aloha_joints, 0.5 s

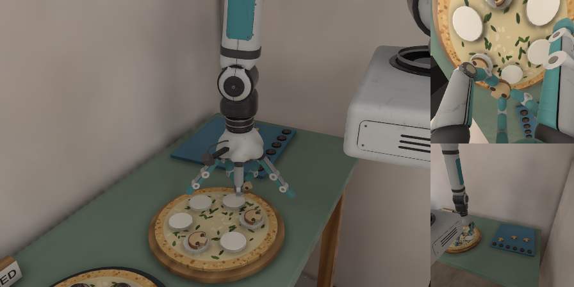R joints -8 40 135 -3 6 81, 392 43 81, 0 -1 -100, 33 -94 1, 31, tips 0 -24 133, 110 -36 132, 14 18 133, -14 19 133, -107 -35 134. Torso joints 859. Base. Camera 107 694 574, 41 -78 -47, -89 -44 -5
[-0.132, 0.696, 2.348, -0.051, 0.099, 1.412, 0.19, 0.000, -0.024, 0.133, 0.110, -0.036, 0.132, 0.014, 0.018, 0.133, -0.014, 0.019, 0.133, -0.107, -0.035, 0.134, 0.859, 0.000, 0.000, 0.000]

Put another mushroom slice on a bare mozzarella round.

[-0.452, 0.774, 2.312, -0.075, 0.051, 1.513, 0.18, 0.000, -0.022, 0.133, 0.111, -0.036, 0.131, 0.013, 0.018, 0.132, -0.013, 0.018, 0.132, -0.110, -0.036, 0.131, 0.859, 0.000, 0.000, 0.000]
